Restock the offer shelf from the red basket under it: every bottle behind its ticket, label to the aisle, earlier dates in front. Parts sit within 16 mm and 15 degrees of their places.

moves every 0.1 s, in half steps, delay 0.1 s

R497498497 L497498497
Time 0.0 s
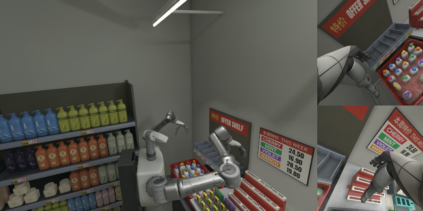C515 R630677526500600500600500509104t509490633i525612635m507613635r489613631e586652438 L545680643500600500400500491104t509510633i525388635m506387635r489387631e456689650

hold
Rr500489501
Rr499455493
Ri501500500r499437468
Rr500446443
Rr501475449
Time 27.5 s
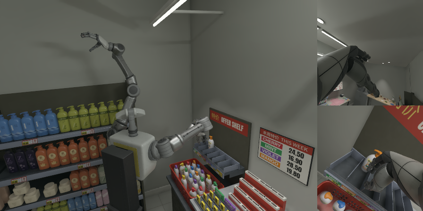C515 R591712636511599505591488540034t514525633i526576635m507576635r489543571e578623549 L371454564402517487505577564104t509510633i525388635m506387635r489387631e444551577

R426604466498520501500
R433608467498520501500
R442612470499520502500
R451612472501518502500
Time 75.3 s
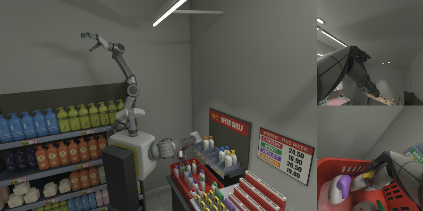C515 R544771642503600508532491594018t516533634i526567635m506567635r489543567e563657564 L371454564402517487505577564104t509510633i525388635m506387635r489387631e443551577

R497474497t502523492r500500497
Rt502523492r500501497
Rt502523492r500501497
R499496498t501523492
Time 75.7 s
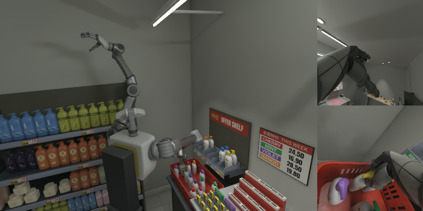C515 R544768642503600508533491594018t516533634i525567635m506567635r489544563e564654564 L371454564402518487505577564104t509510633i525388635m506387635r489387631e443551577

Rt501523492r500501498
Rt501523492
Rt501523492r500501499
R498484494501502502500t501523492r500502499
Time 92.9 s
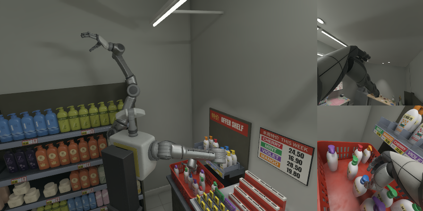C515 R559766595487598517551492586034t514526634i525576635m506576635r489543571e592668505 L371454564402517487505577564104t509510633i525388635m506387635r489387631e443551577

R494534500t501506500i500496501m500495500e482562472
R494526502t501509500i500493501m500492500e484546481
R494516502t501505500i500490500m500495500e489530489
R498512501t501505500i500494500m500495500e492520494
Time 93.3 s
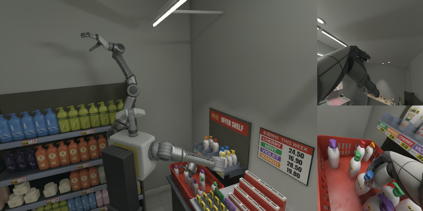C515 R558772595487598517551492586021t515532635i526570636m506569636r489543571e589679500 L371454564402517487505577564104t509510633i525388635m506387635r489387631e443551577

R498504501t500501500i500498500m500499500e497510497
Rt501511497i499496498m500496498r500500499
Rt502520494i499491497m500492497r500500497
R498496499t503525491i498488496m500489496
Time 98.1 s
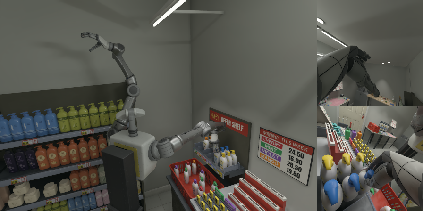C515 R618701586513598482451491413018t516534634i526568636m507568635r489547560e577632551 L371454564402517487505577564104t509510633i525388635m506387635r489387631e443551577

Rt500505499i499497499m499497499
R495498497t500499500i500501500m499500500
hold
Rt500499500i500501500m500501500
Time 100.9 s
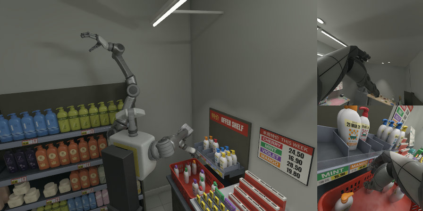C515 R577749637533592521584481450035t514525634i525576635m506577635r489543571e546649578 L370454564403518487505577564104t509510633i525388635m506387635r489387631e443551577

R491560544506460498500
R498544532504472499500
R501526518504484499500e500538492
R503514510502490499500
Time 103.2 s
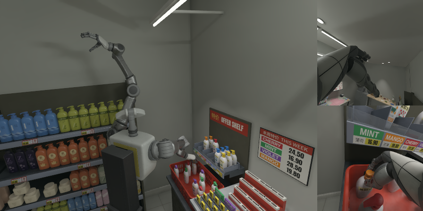C515 R577772651524591533596483479021t515532635i526568636m507569636r489543571e538673575 L370454564402518487505577564104t509510633i525388635m506387635r489387631e443551577

Rt501514496i499496498m500495498r500501498
Rt502523492i498491497m499491496r500500497
R499500496t502524491i498488496m499489495r500500497
R497488488500506500500t502523492i498487496m500488495r500500497
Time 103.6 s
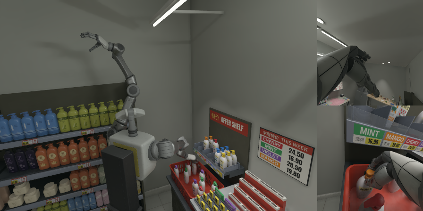C515 R577772651524591533596483479018t516534634i526569635m506568635r489544569e537674575 L371454564402518487505577564104t509510633i525388635m506387635r489387631e443551578

R496478478499514498500t502523492m500488495r500500497
R498478478501516498500t502523492r500500497
R497482482502512499500t502523491r500500497
R497488488500508500500t502523491r500501497
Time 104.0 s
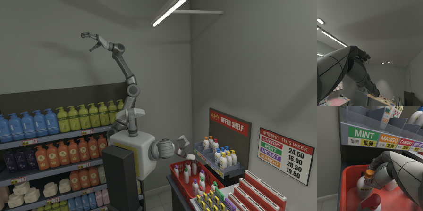C515 R577770648527591532594482471018t516534634i526568635m507568635r489544565e539671576 L371454565402517487505577564104t509510633i525388635m506387635r489387631e443551577

Rt502523491r500501497
Rt502523492
Rt502523492r500501498
R498494494500502500500t502523492
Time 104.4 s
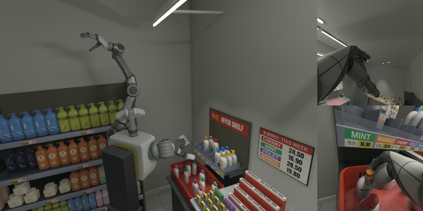C515 R577769647528591531593482469018t516534634i526568635m506568635r489545562e539671576 L371454564402518487505577564104t509510633i525388635m506387635r489387631e443551577

R497494480500512500500t502523492r500501499
R492492463501528498500t502523492r499501499
R486490442501548498500t502523492
R481490422501566498500t502523492
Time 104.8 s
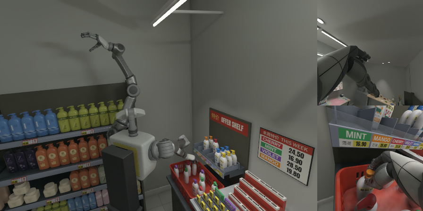C515 R576769642533591527588481456017t516534634i526567635m506568635r489546560e538671576 L371454564402517487505577564104t509510633i525388635m506387635r489387631e443551577

R478490413501576496500t502523492
R473492410499580496500t502523492
R471492410499582498500t502523492
R467494412499584498500t502523492
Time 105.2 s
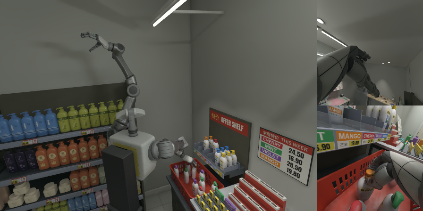C515 R572767624544590507553480417017t516534634i526567635m506568635r488546560e535676575 L371454564402518487505577564104t509510633i525388635m506387635r489387631e443551577

R462496415498584499500t502523492
R455496419498584501500t501523492
R448498425501584502500t501523492
R448498431502582501500t501523492
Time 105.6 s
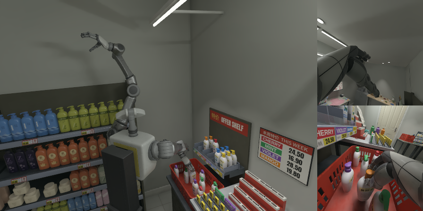C515 R563767607541589481497480402017t516534634i526567635m506568635r488546560e531683573 L371454564402518487505577564104t509510633i525388635m506387635r489387631e443551577

R449500444502574501500t501523492i498490497
R454502453502564501500t501523492
R458504462503552503500t501523492
R467506470501542504500t501523492
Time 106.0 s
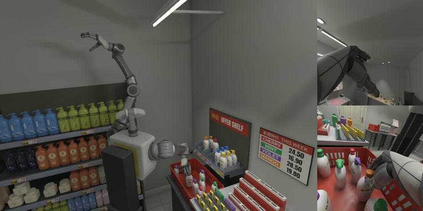C515 R553769597527590466451482415017t516534634i526567635m506568635r488546560e542685567 L371454564402517487505577564104t509510633i525388635m506387635r489387631e443551577

R474508480501532502500t501523492
R479512485500522500500t501523492
R489510491502512499500t501523492
R494508493t501523492
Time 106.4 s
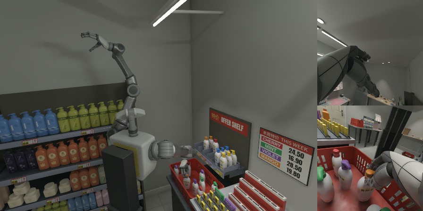C515 R548771593519590461435482426017t516534634i526567635m506568635r488546560e545688564 L371454564402517487505577564104t509510633i525388635m506387635r489387631e443551577

R497504497t501523492
Rt501523492
Rt501523492
Rt501523492
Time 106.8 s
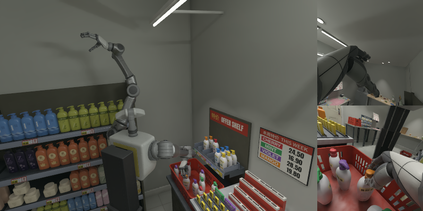C515 R547772593519590462434482427017t516534634i526567635m506568635r488546560e544688564 L370454564402518487505577564104t509510633i525388635m506387635r489387631e443551578

R501504496t500517494i498492497m500491496
Rt500506498i499497499m500497499
R498502494t500499500i500501500m500501500
hold
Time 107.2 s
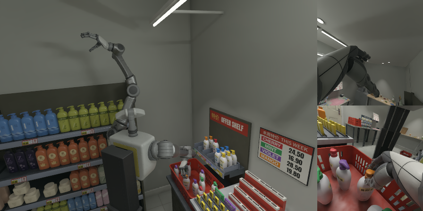C515 R547772593518590462434482427019t516533634i526568635m506569635r488546560e544688564 L370454564402518487505577564104t509510633i525388635m506387635r489387631e443551578

Rt500499500i500501500m500501500
hold
Rt500498500i500502500m500503500
R499496496t499494500i500507500m500507500r500499503
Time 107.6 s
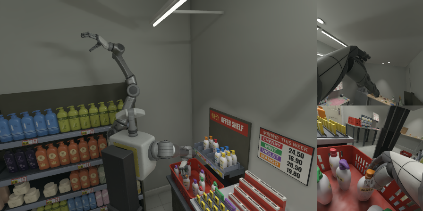C515 R547772593518591462434482427022t515531634i526570635m506570636r488546560e544689563 L371454564402517487505577564104t509510633i525388635m506387635r489387631e443551578

R499492498t499492500i499508500r500499506
R502476499t499495500i499505500m500503500r500499507
R504460499501496502500t500498500i500501500r501499506
R505452495501484502500t500501500i500499500r501499505
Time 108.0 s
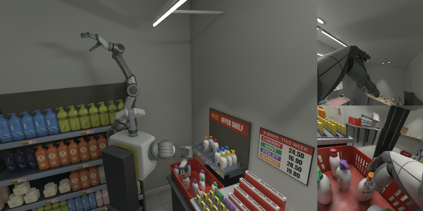C515 R548769593519591462434483426036t514524634i525577635m506577636r488545566e549686562 L371454564402518487505577564104t509510633i525388635m506387635r489387631e443551577

R503454489503472503500r501499504
R499460488505452505500
R494470485506436507500e528442511
R492480486505426509500e515436523
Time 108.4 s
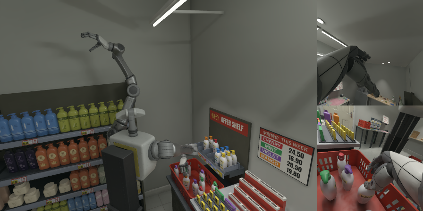C515 R549761592525592471457484411035t514525634i526576635m506576636r490544571e558676561 L371454564402517487505577564104t509510633i525388635m506387635r489387631e443551577

R496486487501422510500
R497490488501420510500
R497492490501420510500
R498494492499420513500
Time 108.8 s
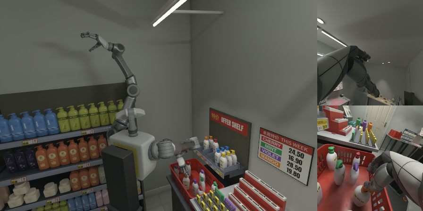C515 R548759590530595490512485402035t514525634i526576635m506576636r490544571e561665564 L370454564402517487505577564104t509510633i525388635m506387635r489387631e443551578

R498496492497420511500
R498496492494420510500
R498496494494420510500
R499498496492420510500
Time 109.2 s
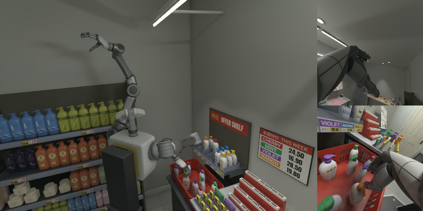C515 R548759589524597504566487426035t514525634i526576635m506576636r490544571e563657565 L371454564402517487505577564104t509510633i525388635m506387635r489387631e443551578

R501500496490420509500e510466499
R501500498490420507500
R500500500491422505500
R498502501492430502500
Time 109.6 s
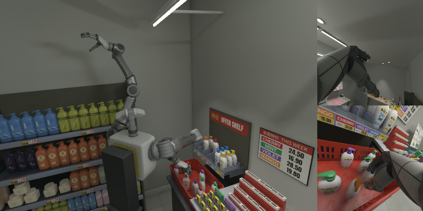C515 R548759590513599508596489476035t514525634i526576635m506576636r490544571e564649565 L371454564402517487505577564104t509510633i525388635m506387635r489387631e443551577

R498504501492442502500
R498504501494456502500
R498502501496468501500
R498502501496478499500
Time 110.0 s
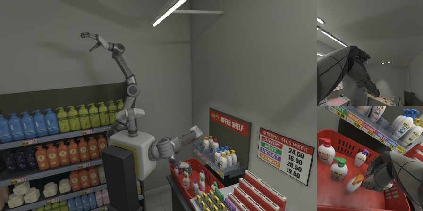C515 R547760590509599508598490516035t514525634i526576635m506576636r490544571e565645565 L371454564402517487505577564104t509510633i525388635m506387635r489387631e443551577

R498500501498488499500
R500500500500494500500
hold
R499498498
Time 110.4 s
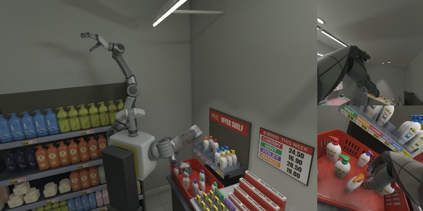C515 R547761590508599507596490525035t514525634i526576635m506576636r490544571e565644565 L371454564402517487505577564104t509510633i525388635m506387635r489387631e443551577

hold
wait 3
R498500501
hold
hold
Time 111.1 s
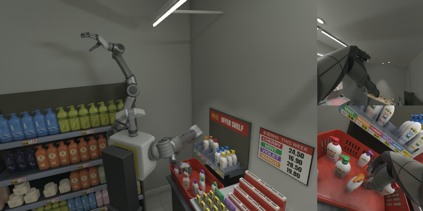C515 R547761590508599507597490524035t514525634i526576635m506576636r490544571e564645565 L371454564402517487505577564104t509510633i525388635m506387635r489387631e443551577

hold
R497502503498488499500
R496508509496476499500
R496516516496470499500
R496522516496470499500
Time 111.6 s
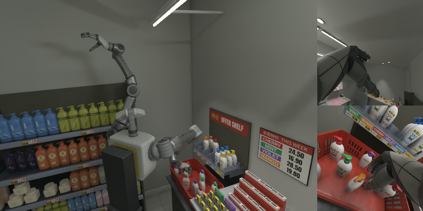C515 R547762592508600506593490535035t514525634i526576635m506576636r490544571e563644566 L371454564402517487505577564104t509510633i525388635m506387635r489387631e443551577

R497530511496474499500
R500536506498482499500t500501500i500499500m500498500
R501532502t501505500i500496500m500494500
R500526500500496500500t501508500i500493500m500491500
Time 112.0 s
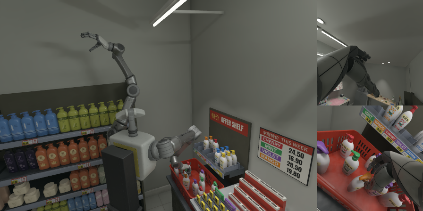C515 R547769594508600504586491550033t515526634i526575635m506575636r490544571e562648567 L371454564402518487505577564104t509510633i525388635m506387635r489387631e443551577

R500518500t502510500i500490500m500495499
R500510500t501503500i500496500m500494499
Rt500499500i500501500m500499500
Rt500508498i499498499m500495499r500500499
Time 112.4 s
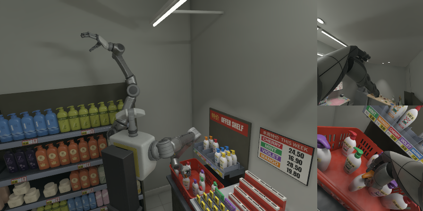C515 R547772595508600504586491551021t515532634i526569635m506568635r490544571e561651567 L371454564402518487505577564104t509510633i525388635m506387635r489387631e443551577

Rt502518495i499493498m500492497r500500497
R498498499t501517495i499492498
R498488499t501516495i499491498m500491497r500500497
R500476500t501515496r500500497
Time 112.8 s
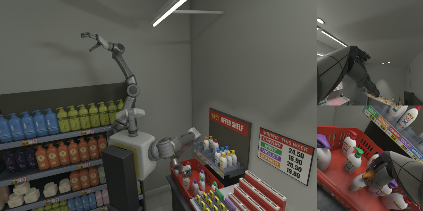C515 R547772594508600504586491551018t516534634i526568635m507568635r490544568e561650567 L371454564402517487505577564104t509510633i525388635m506387635r489387631e443551577

R500472500t501517494m500490496r500500497
R500478500t502520493i498490497m500489495r500500497
R498486499500502500500t502522492m499488495r500500497
Rt502523492i498489496r500501497
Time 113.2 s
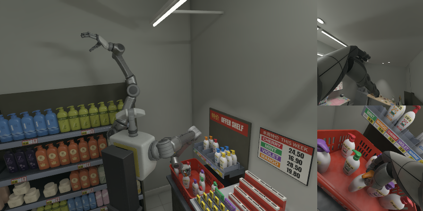C515 R547768595508600504586491550018t516533634i526568635m507567635r490544564e562647567 L371454564402517487505577564104t509510633i525388635m506387635r489387631e443551577

Rt502523492r500501497
R500496500t502523492
R500492500t502523492r499501498
R503474503500504500500t502523492
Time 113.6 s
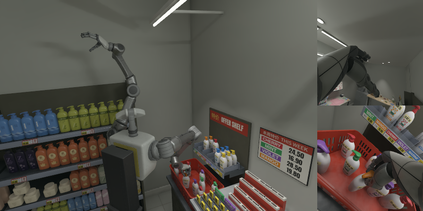C515 R547768595508600504586491550017t516533634i526567635m506567635r489545561e562647567 L371454564402517487505577564104t509510633i525388635m506387635r489387631e443551577

R508450508498508501500t502523492r499502499
R520418521496518501500t502523492
R532396535494526502500t502523492r500501500
R540382547495532504500t502523492
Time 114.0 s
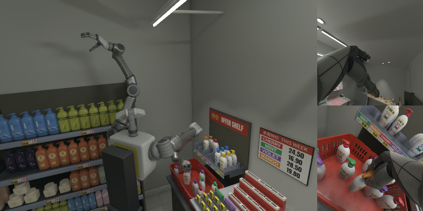C515 R551753599507600501592493539017t516533634i526567635m506567635r489547560e565634565 L371454564402517487505577564104t509510633i525388635m506387635r489387631e443551577

R544378552495534504500t502523492
R546378560497536503500t502523492
R546382562497538503500t502523492
R549386563499538504500t501523492
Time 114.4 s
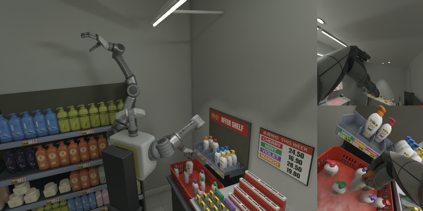C515 R561729611505600497599496515017t516533634i526567635m506567635r489547560e567618560 L371454564402517487505577564104t509510633i525388635m506387635r489387631e443551577

R549388565499538504500t501523492
R552388567499538502500t501523492
R555390566500536500500t501523492
R562396566501536498500t501523492
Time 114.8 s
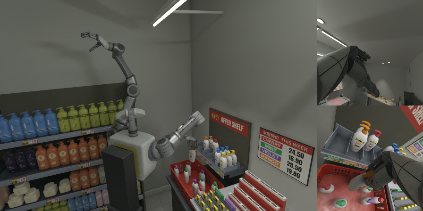C515 R572706625501600495599498487017t516533634i526567635m506567635r489547560e566611559 L371454564402517487505577564104t509510633i525388635m506387635r489387631e443551577

R570406566501536498500t501523492
R577426562502532493500t501523492
R586450555503528489500t501523492
R582478542503520487500t501523492
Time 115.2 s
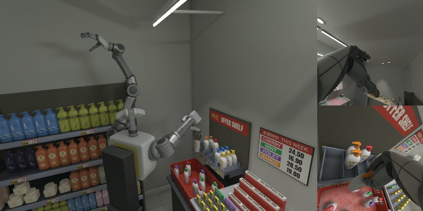C515 R588691638503600495593496464017t516533634i526567635m506567635r489547560e559615566 L371454564402517487505577564104t509510633i525388635m506387635r489387631e443551577

R570500528503512487500t501523492
R544522515504506491500t501523492
R518536505t501523492
R501538498501500496500t501523492
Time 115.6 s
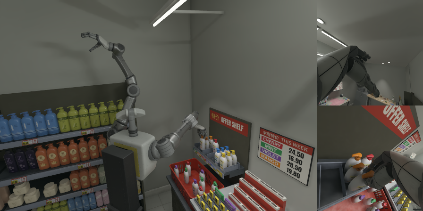C515 R599695643507600496590492458017t516533634i526567635m506567635r489547560e555624572 L371454564402517487505577564104t509510633i525388635m506387635r489387631e443551577

R495532495t501523492
R493522496t501523492
R495512495t501523492
Rt501523492
